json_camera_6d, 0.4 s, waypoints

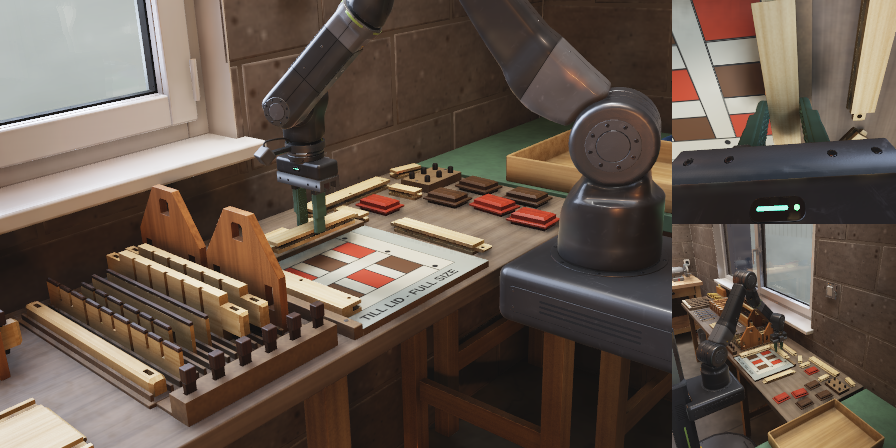R -45 -2 1423, 6 94 34, -71 -20 68, 33. Base. Camera 1359, -6 -94 -35
{"arm": {"position": [-0.045, -0.002, 1.423], "rotation": [-0.702, 0.284, -0.653, -0.709, -0.203, 0.675], "gripper": 0.033}, "base": [0.000, 0.000, 0.000]}

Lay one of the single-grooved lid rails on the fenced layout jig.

{"arm": {"position": [-0.042, 0.013, 1.429], "rotation": [-0.702, 0.284, -0.653, -0.709, -0.203, 0.675], "gripper": 0.023}, "base": [0.000, 0.000, 0.000]}
